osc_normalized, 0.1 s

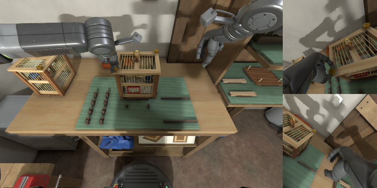R 459 -231 1128, 0 0 -100, 100 0 0, 30, tips 15 24 125, 24 69 125, 6 69 125, -10 40 66, -21 39 60. L 498 119 1057, 4 0 -100, -96 -26 -4, 1, tips 2 -34 124, 28 -57 125, 7 -45 70, -10 -41 62, -21 -41 56. Base. Head 0 50. Camera 82 -1 1396, 62 0 -79, 0 -100 0

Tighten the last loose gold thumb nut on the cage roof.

[0.000, 0.000, 0.000, 0.000, 0.000, 0.000, 0.37, 0.000, 0.000, 0.000, 0.000, 0.000, 0.000, 0.000, 0.000, 0.000, 0.000, 0.000, 0.000, 0.000, 0.000, 0.000, 0.000, 0.000, 0.000, 0.000, 0.000, 0.000, 0.88, -0.003, 0.010, -0.001, 0.004, -0.009, 0.000, 0.000, 0.000, 0.000, 0.000, 0.000, 0.000, 0.000, 0.000, 0.000, 0.000, 0.000, 0.000, 0.000, 0.000]
